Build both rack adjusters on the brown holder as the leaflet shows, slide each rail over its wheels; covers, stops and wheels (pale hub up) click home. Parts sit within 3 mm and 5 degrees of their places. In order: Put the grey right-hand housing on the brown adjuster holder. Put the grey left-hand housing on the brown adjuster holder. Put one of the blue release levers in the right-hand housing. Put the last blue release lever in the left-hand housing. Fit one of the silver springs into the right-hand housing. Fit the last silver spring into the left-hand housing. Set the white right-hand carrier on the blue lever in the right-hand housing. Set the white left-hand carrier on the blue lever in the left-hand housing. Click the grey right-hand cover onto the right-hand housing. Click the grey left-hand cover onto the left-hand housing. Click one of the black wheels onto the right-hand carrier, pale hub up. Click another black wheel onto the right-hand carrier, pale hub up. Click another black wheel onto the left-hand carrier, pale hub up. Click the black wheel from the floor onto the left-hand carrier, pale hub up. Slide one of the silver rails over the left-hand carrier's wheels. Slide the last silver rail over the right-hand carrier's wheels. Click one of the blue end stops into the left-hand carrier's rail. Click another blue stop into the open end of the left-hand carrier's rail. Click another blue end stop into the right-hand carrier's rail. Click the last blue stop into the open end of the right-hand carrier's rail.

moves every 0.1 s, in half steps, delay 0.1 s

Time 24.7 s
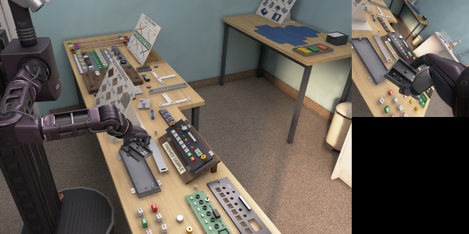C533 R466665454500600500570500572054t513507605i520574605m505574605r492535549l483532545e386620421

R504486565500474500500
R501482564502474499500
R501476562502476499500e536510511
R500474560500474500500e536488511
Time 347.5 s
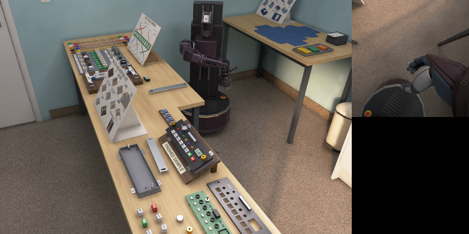C533 R596775771521574564498566425036t513515605i520564606m505564605r491534555l482533550e522717780

R501544502e500544500
R501542502e500542500
R501544502e500544500
R500542500e500542500
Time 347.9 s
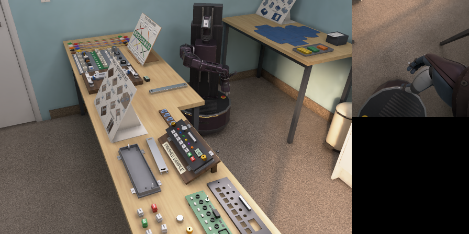C533 R596787771521574564498566425036t513515605i520564606m505564605r491534555l482533550e522730780

R500542500e500542500
R501542502e500542500
R501540502e500540500
R500538500e500540500
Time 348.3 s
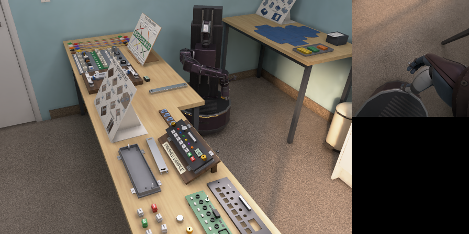C533 R596796771521574564498566425036t513515605i520564606m505564605r491534555l482533550e522738780

R500542500e500542500
R501540502e500542500
R501542502e500544500
R500546500e500546500
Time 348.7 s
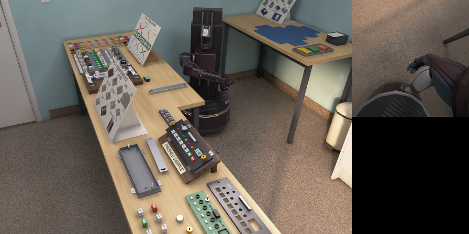C533 R596803771521574564498566425036t513515605i520564606m505564605r491534555l482533550e522745780

R500546500e500546500
R501544502e500544500
R501542502e500544500
R500544500e500544500
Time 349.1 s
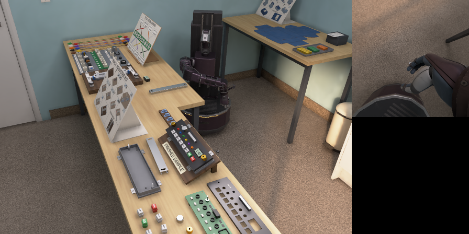C533 R596813771521574564498566425036t513515605i520564606m505564605r491534555l482533550e522755780

R500542500e500544500
R501544502e500544500
R501542502e500542500
R502542499e500542500
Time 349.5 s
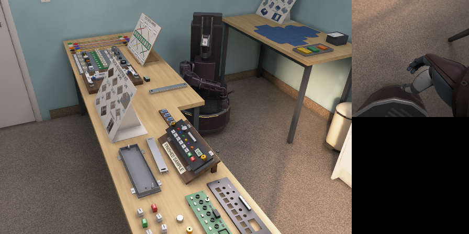C533 R596823771521574564498566425036t513515605i520564606m505564605r491534555l482533550e522766780

R502538499e500538500
R500534500e500536500
R500530500e498534501
R501526502e501530502
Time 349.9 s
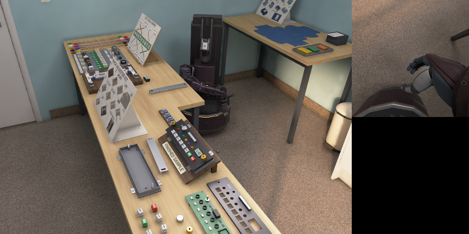C533 R596831771521574564498566425036t513515605i520564606m505564605r491534555l482533550e522774780

R501518502e501522502
R501510502
R500502500
hold
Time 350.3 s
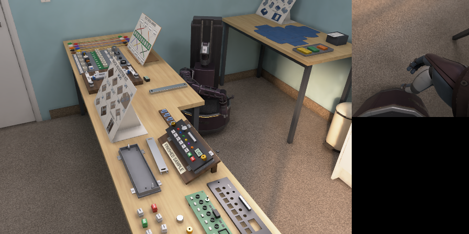C533 R596834771521574564498566425036t513515605i520564606m505564605r491534555l482533550e522777780

hold
hold
R497518497492492502500t500497500i500502500m500502500
R494536493485484504500e503520497
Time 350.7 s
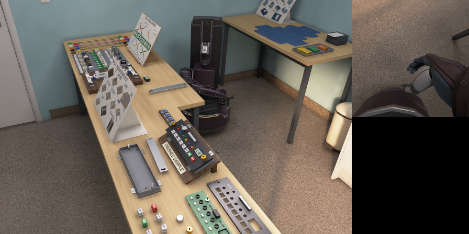C533 R596836771519575563499564424037t513515605i520564606m505564605r491534555l482533550e522777780

R491558490479476506500e496546495
R488574487472470506500e492564494
R485586483466464503500
R483592484461462503500e482590501
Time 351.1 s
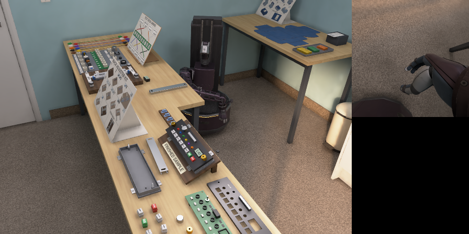C533 R593850767504586550514549414041t513513604i520566606m505566605r491534555l482533550e521788779

R481596485461460501500e471606506
R481598483460460497500e465588510
R483598482459460493500
R481604483462462492500
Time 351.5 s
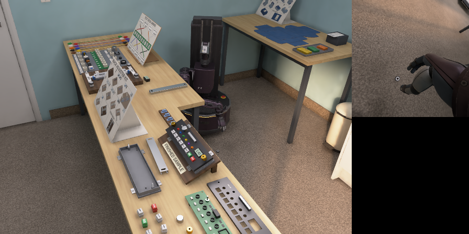C533 R589871763495597523540523411041t513513604i520566606m505566605r491534555l482533550e515806781

R479610485466464489500
R482610488470468490500
R488600493479478491500e487564527
R491584496488488495500
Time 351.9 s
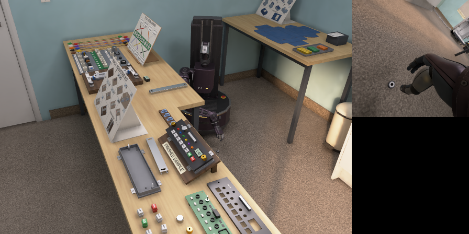C533 R586891760498600504559504419041t513513604i520566606m505566605r491534555l482533550e511817784

R495562497495494497500
R498546499498498499500
R500524500
hold
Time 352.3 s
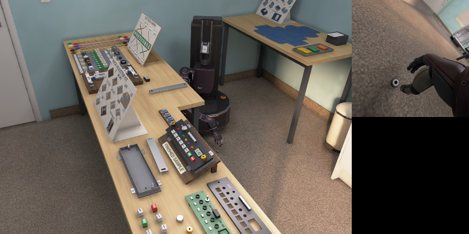C533 R585903759500600500562500422041t513513604i520566606m505566605r491534555l482533550e512827789

hold
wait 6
R499500498
hold
hold
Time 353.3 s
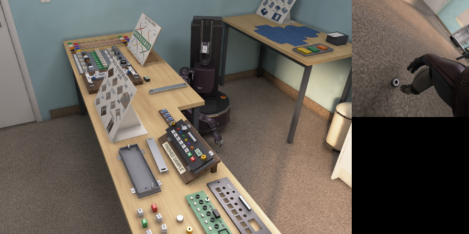C533 R585903759500600500562500421041t513513604i520566606m505566605r491534555l482533550e512827789

hold
R501516498
R501536496
R501556498
R501564498
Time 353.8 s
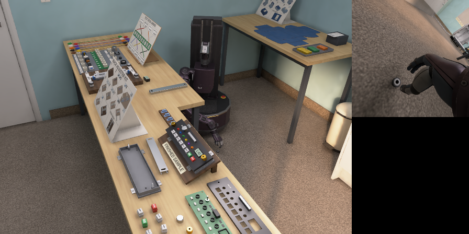C533 R585907758500600500562500421041t513513604i520566606m505566605r491534555l482533550e513829790

R500558500
R500544500
R500530500e510528520
R500516500e505522517
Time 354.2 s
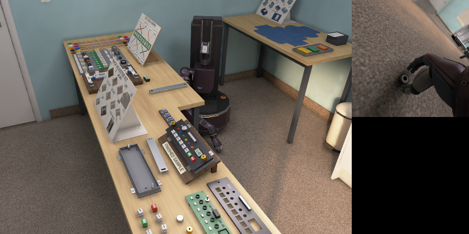C533 R585919758500600500562500422041t513513604i520566606m505566605r491534555l482533550e518836795

Re500512508
R500502500
hold
Rm500501500
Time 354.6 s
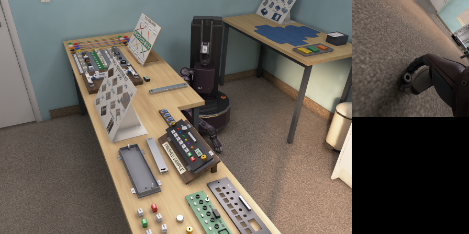C533 R585921758500600500562500422041t513512604i520566605m505566605r491534555l482533550e519839797

Rt500506500i500495500m500495500
hold
Ri500495500m500495500
Rt500505500i500494500m500495500
Rt500505500i500494500m500495500
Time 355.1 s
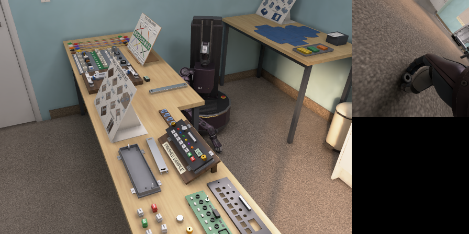C533 R585921758500600500562500421033t512516605i520562606m505560605r491534555l482533550e519839797

Rt500505500i500494500m500495500
Rt500505500i500493500m500495500
Rt500501500i500493500m500497500
Rt500503499i500496499m500499499
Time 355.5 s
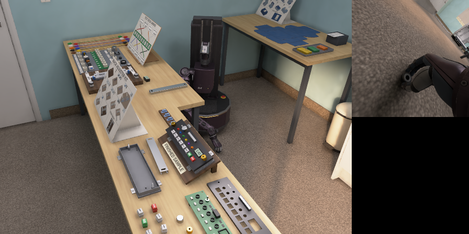C533 R585920758500600500562500421025t513518605i520557606m505555606r491534555l482533550e519839797

Rt501512497i499493498m500496498r500500499
Rt502521494i498490496m499492496r500500497l501500498
Rt503526491i498486495m499488495
Rt502525492
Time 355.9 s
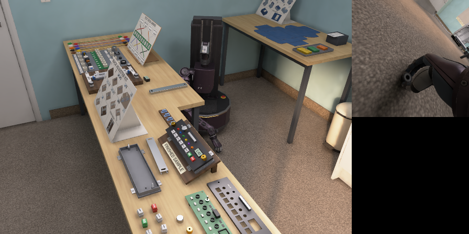C533 R585921758500600500562500421023t513520604i520556606m505555605r491534553l482533548e519839797

Rt502524492r500500498l501500498
Rm500489496r500500498
Rr500500498l500500498
hold
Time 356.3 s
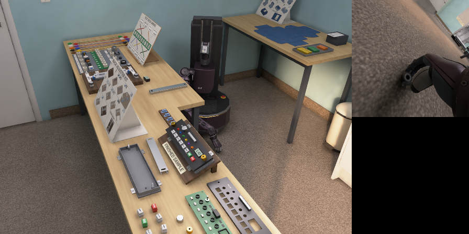C533 R585921758500600500562500421022t513521604i521555605m505554605r492534551l483533546e519839797

Rr500500498l500500498
hold
Rr500501498l501499501
Ri498489497
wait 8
R500498500
R500494500e494502502
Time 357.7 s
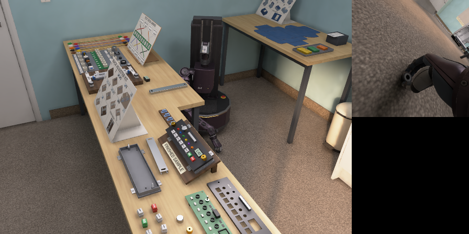C533 R585921758500600500562500421022t512521604i521556606m505555605r492534549l483532546e518839797

R500484500e488502501
R501474502e483498499
R500468500
R500468500
